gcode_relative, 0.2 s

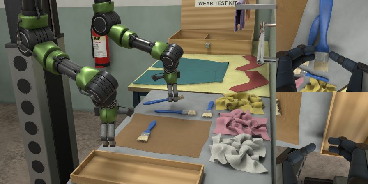R 304 -249 862, 0 0 -100, 27 -96 0, 28, tips 0 -23 129, 12 22 131, -12 22 131. L 399 212 847, 2 0 -100, -38 92 -1, 29, tips 0 24 128, 12 -22 130, -12 -23 131. Base. Camera 749 -1179 1405, -32 88 -34, 94 33 -5

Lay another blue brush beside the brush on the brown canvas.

T1 G91 G1 X0.0 Y0.0 Z0.0 A0.0 B0.0 C0.0 S28.1
T2 G91 G1 X-0.2 Y-18.5 Z0.4 A-0.1 B-0.3 C6.7 S14.3
